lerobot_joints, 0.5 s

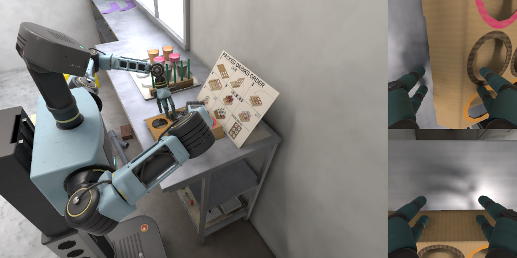R joints 112 -8 -127 79 -55 57 64, 441 73 925, -1 2 -100, -100 -9 0, 84, tips 18 -50 132, 19 50 131, -19 50 131, -19 -50 131. L joints 49 87 -61 108 -75 70 -69, 408 348 925, 4 -37 -93, 8 -93 37, 88, tips 19 52 131, 19 -52 131, -19 -52 131, -19 53 131. Torso joints 718. Base. Camera 177 -540 1698, 28 66 -70, 92 -38 1
{"right_j1.pos": 111.9, "right_j2.pos": -7.6, "right_j3.pos": -127.0, "right_j4.pos": 79.4, "right_j5.pos": -55.5, "right_j6.pos": 57.5, "right_j7.pos": 64.4, "right_grip.pos": 75, "right_thumb_x.pos": 18.4, "right_thumb_y.pos": -49.9, "right_thumb_z.pos": 131.6, "right_index_x.pos": 18.6, "right_index_y.pos": 50.2, "right_index_z.pos": 131.3, "right_middle_x.pos": -18.6, "right_middle_y.pos": 50.0, "right_middle_z.pos": 130.9, "right_ring_x.pos": -18.6, "right_ring_y.pos": -50.3, "right_ring_z.pos": 130.8, "left_j1.pos": 48.9, "left_j2.pos": 86.7, "left_j3.pos": -60.8, "left_j4.pos": 107.9, "left_j5.pos": -75.4, "left_j6.pos": 70.4, "left_j7.pos": -69.3, "left_grip.pos": 79, "left_thumb_x.pos": 18.6, "left_thumb_y.pos": 52.3, "left_thumb_z.pos": 131.1, "left_index_x.pos": 18.6, "left_index_y.pos": -51.8, "left_index_z.pos": 131.0, "left_middle_x.pos": -18.6, "left_middle_y.pos": -52.0, "left_middle_z.pos": 131.3, "left_ring_x.pos": -18.6, "left_ring_y.pos": 52.6, "left_ring_z.pos": 131.1, "t1.pos": 718.3, "forward.pos": 0.0, "left.pos": 0.0, "turn_left.pos": 0.0}

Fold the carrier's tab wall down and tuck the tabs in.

{"right_j1.pos": 105.8, "right_j2.pos": -10.1, "right_j3.pos": -124.3, "right_j4.pos": 74.3, "right_j5.pos": -61.2, "right_j6.pos": 60.2, "right_j7.pos": 66.7, "right_grip.pos": 75, "right_thumb_x.pos": 18.4, "right_thumb_y.pos": -49.8, "right_thumb_z.pos": 131.6, "right_index_x.pos": 18.6, "right_index_y.pos": 50.2, "right_index_z.pos": 131.4, "right_middle_x.pos": -18.6, "right_middle_y.pos": 49.7, "right_middle_z.pos": 131.0, "right_ring_x.pos": -18.6, "right_ring_y.pos": -49.6, "right_ring_z.pos": 130.4, "left_j1.pos": 49.1, "left_j2.pos": 85.8, "left_j3.pos": -60.6, "left_j4.pos": 107.9, "left_j5.pos": -75.4, "left_j6.pos": 70.9, "left_j7.pos": -68.5, "left_grip.pos": 79, "left_thumb_x.pos": 18.6, "left_thumb_y.pos": 51.9, "left_thumb_z.pos": 130.7, "left_index_x.pos": 18.6, "left_index_y.pos": -52.2, "left_index_z.pos": 130.9, "left_middle_x.pos": -18.6, "left_middle_y.pos": -52.4, "left_middle_z.pos": 131.3, "left_ring_x.pos": -18.6, "left_ring_y.pos": 51.6, "left_ring_z.pos": 131.1, "t1.pos": 717.3, "forward.pos": 0.0, "left.pos": 0.0, "turn_left.pos": 0.0}
